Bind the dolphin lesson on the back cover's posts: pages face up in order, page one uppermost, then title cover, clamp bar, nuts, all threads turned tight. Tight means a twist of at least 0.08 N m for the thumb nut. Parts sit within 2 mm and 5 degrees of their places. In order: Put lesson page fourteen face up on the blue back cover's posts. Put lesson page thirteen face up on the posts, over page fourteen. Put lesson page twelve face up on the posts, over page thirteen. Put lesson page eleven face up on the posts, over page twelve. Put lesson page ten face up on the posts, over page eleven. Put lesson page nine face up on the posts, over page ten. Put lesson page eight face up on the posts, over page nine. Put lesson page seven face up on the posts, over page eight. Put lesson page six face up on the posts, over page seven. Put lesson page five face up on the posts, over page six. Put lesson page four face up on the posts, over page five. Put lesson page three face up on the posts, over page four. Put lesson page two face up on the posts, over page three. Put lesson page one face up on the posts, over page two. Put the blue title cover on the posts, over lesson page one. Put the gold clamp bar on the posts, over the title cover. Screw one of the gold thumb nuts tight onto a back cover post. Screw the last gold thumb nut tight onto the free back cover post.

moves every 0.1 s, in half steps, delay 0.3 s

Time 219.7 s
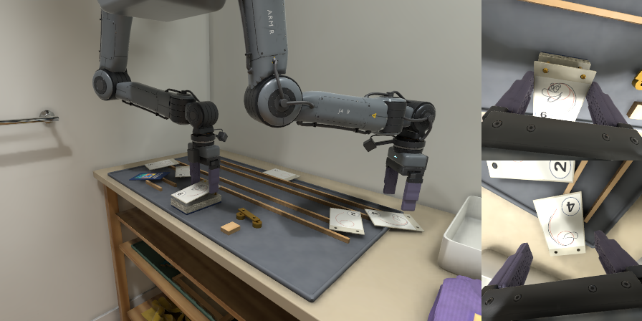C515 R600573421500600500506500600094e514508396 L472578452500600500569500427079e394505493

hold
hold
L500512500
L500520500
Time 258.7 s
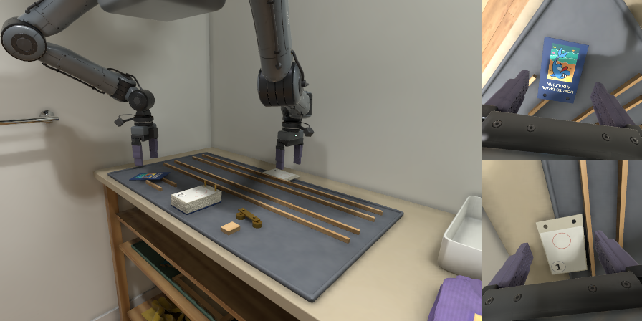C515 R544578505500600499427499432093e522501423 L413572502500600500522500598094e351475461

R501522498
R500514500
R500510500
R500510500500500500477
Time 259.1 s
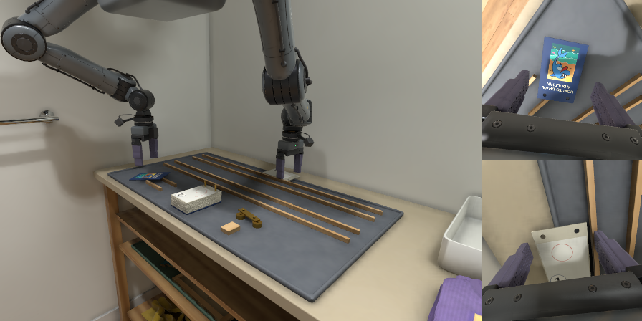C515 R544585505499600499427499431094e524500424 L413572502500600500522500598094e351475461

hold
R500508500
hold
hold
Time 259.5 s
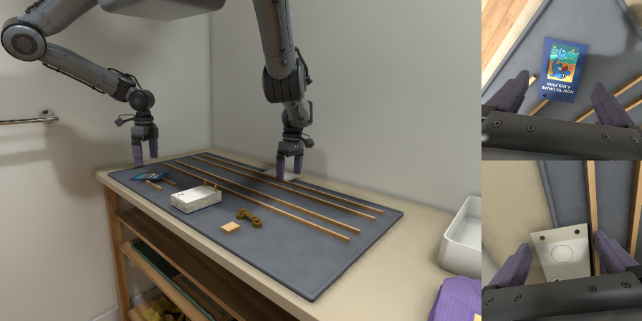C515 R544586504498600498428497431087e524499426 L413573502500600500522500598094e351475461

hold
hold
hold
R506486502504502495515
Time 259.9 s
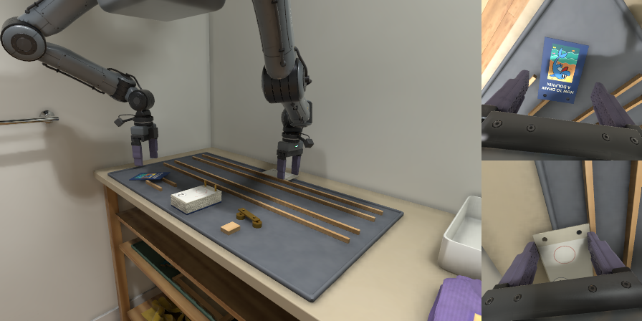C515 R544586504497600498428497431074e524499426 L413573502500600500522500598094e351475461

R506464502504502495520
R502448501
R500444500
R499458502
R499476502501500498500
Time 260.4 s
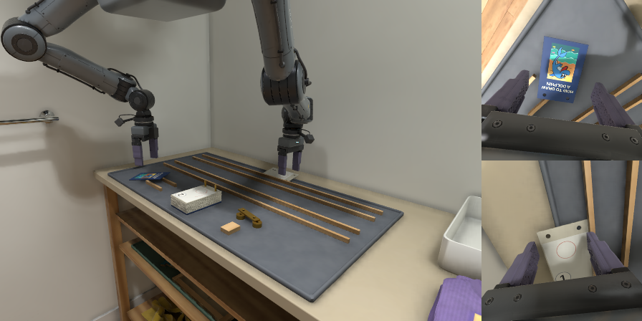C515 R544577505499600499427499432093e522501423 L413572502500600500522500598094e351475461

hold
R501498498
hold
hold
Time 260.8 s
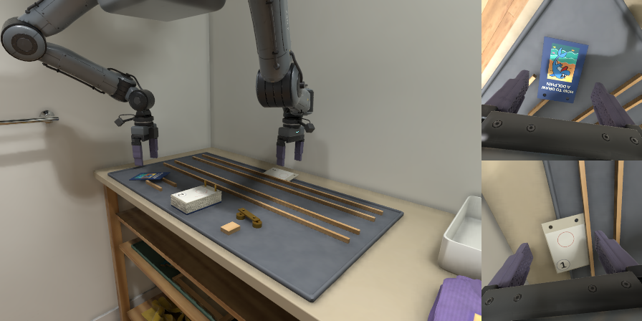C515 R544572505500600500427500432094e520502421 L413572502500600500522500598094e351475461

R484512507507500494460
R468524515512498485460
R460534514513496484460
R464536516513498484500
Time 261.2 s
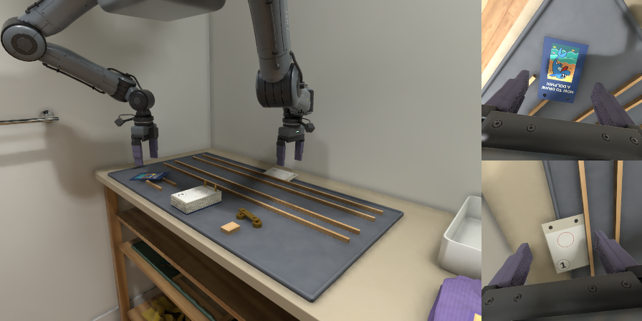C515 R542574506504600503427505432094e520502420 L414572502500600500522500598094e351475461

R473536513511498487460
R483532506507498492460
R490528503503500497460
R497524501500500500465
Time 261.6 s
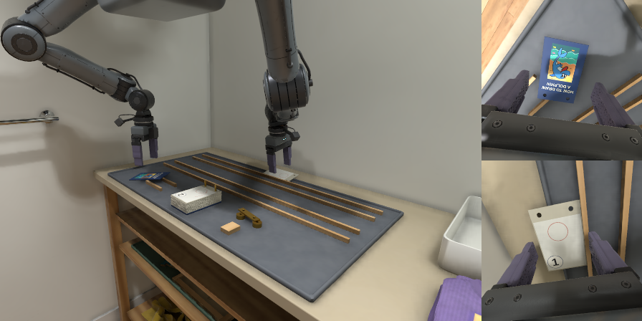C515 R535582509515598512430519431056e524502416 L413572502500600500522500598094e351475461

R503520503
R503510503
R502504501503500499500
R506504500503500497500
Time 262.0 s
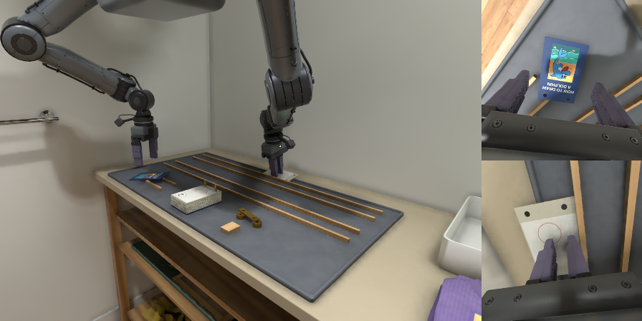C515 R534586509515598512430519431014e525502418 L413572502500600500522500598094e351475461

R511502500504500495500
R515502500504502495500
R518502498502502494500
R516502498
